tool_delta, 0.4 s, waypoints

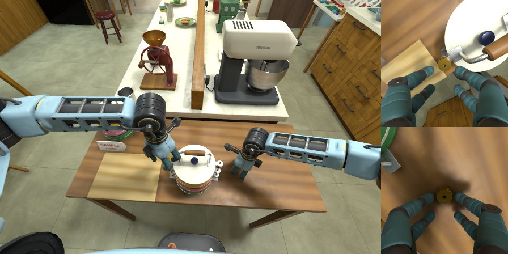R 209 660 275, 0 100 -1, 54 0 84, 34, tips 19 -25 131, 19 25 131, -19 25 131, -19 -25 131. L -87 485 239, 0 100 0, 80 0 -61, 33, tips 19 25 131, 19 -25 131, -19 -25 131, -19 25 131. Base. Head 4 53. Camera 683, 0 80 60, 100 0 0

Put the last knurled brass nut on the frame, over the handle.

R500500507500500500494t500504500i500495500m500495500r500505500 L500501499500500500501t500500500i500500500m500499500r500500500 B500501501 E500500
